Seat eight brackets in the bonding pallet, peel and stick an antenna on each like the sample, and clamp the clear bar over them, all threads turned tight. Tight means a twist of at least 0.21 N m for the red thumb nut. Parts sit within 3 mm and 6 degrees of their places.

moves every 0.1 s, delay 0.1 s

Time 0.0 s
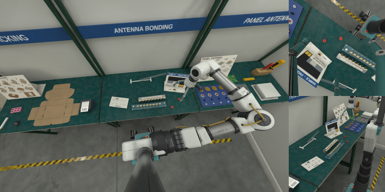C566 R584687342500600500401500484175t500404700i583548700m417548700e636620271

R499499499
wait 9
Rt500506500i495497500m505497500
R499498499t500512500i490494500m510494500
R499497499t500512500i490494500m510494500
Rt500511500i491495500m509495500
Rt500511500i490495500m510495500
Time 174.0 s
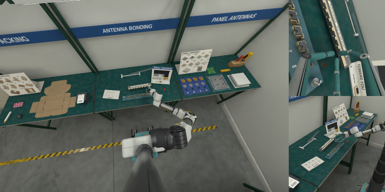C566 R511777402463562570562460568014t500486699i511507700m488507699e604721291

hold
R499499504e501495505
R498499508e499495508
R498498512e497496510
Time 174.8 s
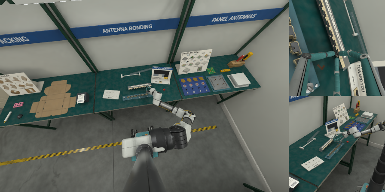C566 R511778407463561570563461567014t500486699i511507700m488507699e602721293

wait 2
R499503500
R499507501500499500500
R498509501
R498508501
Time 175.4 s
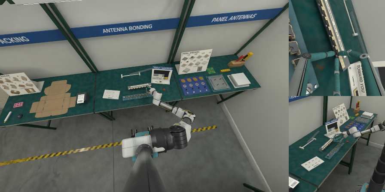C566 R511778407463561570562460567014t500486699i511507700m488507699e601721294

R497506501
R497504502
R496502503
R496500503
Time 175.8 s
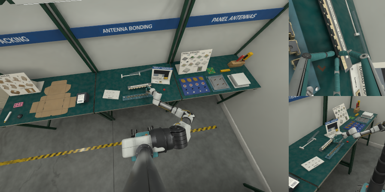C566 R510781408463561570562461568014t500486699i511507700m488507699e600722294

hold
R498499501
hold
hold
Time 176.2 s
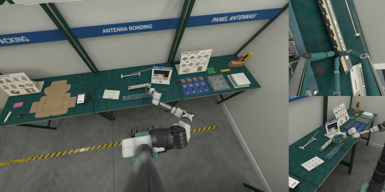C566 R509782409463561570562461568014t500486699i511507700m488507699e599722294

hold
R498497500493501496500
R498496501487501493500
R497495502483500491500
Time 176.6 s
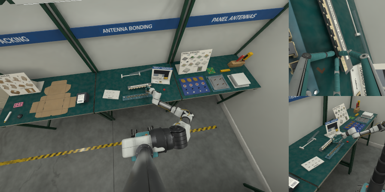C566 R509782409464564568562462569014t500486699i511507700m488507699e599722295

R498496501482500490500
R498496501482500490500e492474538
R498496501483500490500
R498497502483500491500i499500499
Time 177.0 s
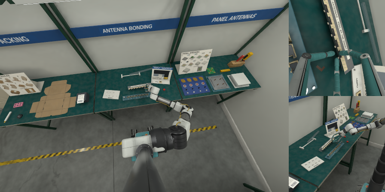C566 R509781409471578555559469575015t500486699i513507700m488507699e597714307

R498497502484500492500i499499499
R497498502486500493500
R497499502488500494500
R498500501491500495500i497499500
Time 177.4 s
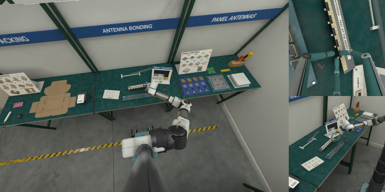C566 R509781409478588542556476579016t500486699i514507699m488507699e592709316

hold
hold
Ri497498500
hold
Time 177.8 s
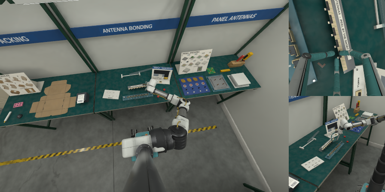C566 R509780409481591537556479581016t500486699i513508699m487507700e589707320

Ri496498500
Rm502500500
hold
R499503498
Ri496498500
R498503498
Ri495498500
R498503498m503500499
R498503498i495497500
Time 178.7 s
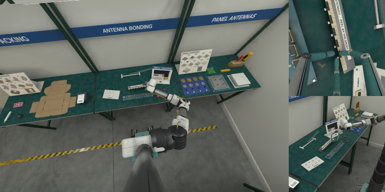C566 R509780410481591537556479581016t500486699i513508700m487507700e589706320

hold
hold
R499504497504500502500m504500498
R501505496510500505500
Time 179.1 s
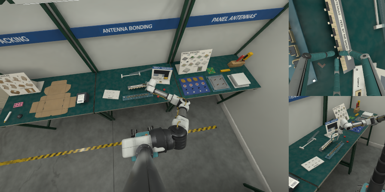C565 R509780410481591537556479580016t500486699i512508700m487507700e589707320

R502505495514500507500i496496499
R502505494516499509500
R501504494516496509500m504499499e523511472
R501503495513493507500
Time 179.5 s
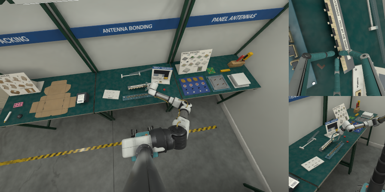C566 R509781409476585547557473578015t500486699i512507700m488508699e594710314

R499501497506494503500
R498499499498496498500m502499500
R496497501491498495500
R496497502488499493500
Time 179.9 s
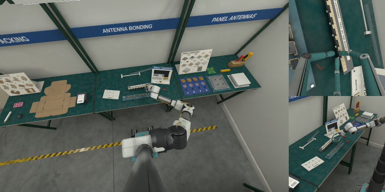C566 R509781409469579553554469578014t500486699i511507700m489507699e598711310

R496497502487499492500
R497497501487500492500m502499499
R497498501488500493500i498497499
R497498501490500494500i498496499
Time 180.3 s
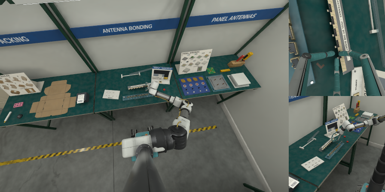C566 R509780409475587542551475582014t500486699i511507700m487507700e594707317

Rm504500499
R498500499496500497500
R498500498m505500499
Ri499496499
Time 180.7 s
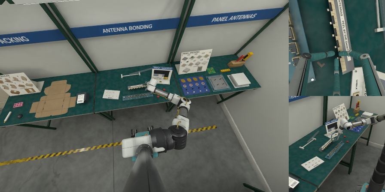C566 R509780409479591535550480584015t500486699i511507699m486507700e590704321

hold
Ri499496500m506499498
Ri499497500
hold
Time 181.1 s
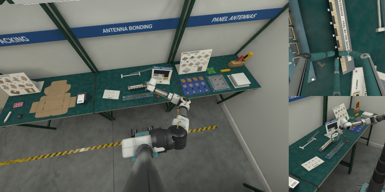C566 R509780409480592534550480584015t500486699i511506699m486507700e589704321

R499500498502500501500i499497500m507499497
R499500498503500502500
R500500498505500503500i500497501
R500499497506500503500
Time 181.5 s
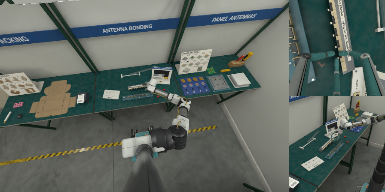C566 R509780409479591536551479584015t500486699i512506699m487507700e590705321

R499499498506500503500m507499498
R499499498505500503500i499498500
Ri498499500
R500499499i497500500m501499500
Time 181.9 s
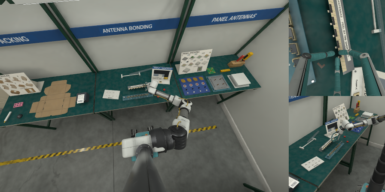C566 R509780409476588541551476583013t500486699i514505700m492507698e593706318

hold
Ri497501499m499499500
Ri497502499m499500500
hold
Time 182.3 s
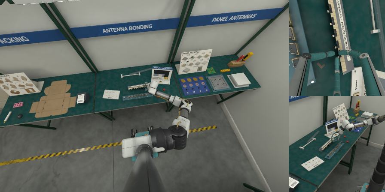C566 R509780409475588541551476582012t500486699i512505700m491506698e594706317

Rm499501500
Ri499501499m499500500
Rm499500501
Rm499500501
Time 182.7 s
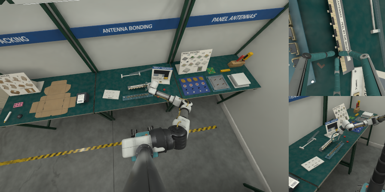C566 R509780409475588541551476582013t500486699i510507699m489506699e594707317

Ri501500500
Ri502500501
hold
hold
R500499498504500502500
